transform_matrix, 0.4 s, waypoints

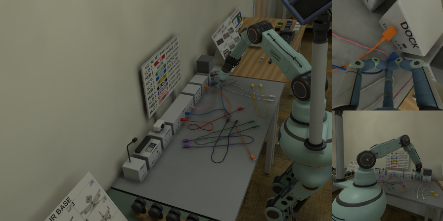R 567 -398 844, 48 -11 -87, 28 -92 27, 0, tips 0 -9 132, 6 3 129, -6 6 133. Base. Camera -65 1486 1977, 40 -73 -55, -90 -42 -9
matrix: 0.830 0.282 0.481 0.567 0.377 -0.919 -0.112 -0.398 0.411 0.274 -0.870 0.844; gripper: 0.000; thumb: 0.000 -0.009 0.132; index: 0.006 0.003 0.129; middle: -0.006 0.006 0.133
base: 0.000 0.000 0.000

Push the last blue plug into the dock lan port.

matrix: 0.828 0.282 0.485 0.569 0.380 -0.918 -0.115 -0.398 0.413 0.279 -0.867 0.844; thumb: 0.000 -0.001 0.128; index: 0.002 0.001 0.127; middle: 0.004 -0.002 0.125
